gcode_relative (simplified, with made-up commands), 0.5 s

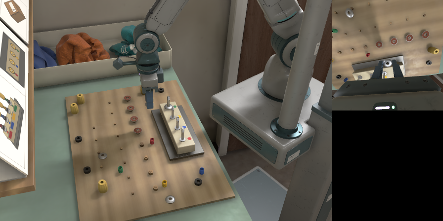R 275 380 110, -1 -1 -100, 88 -47 0, 26. Base. Camera -543 916 867, 63 -46 -63, -59 -81 0

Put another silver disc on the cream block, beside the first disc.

G91 G1 X-42.6 Y-44.7 Z9.0 A0.1 B0.0 C4.9 S19.7
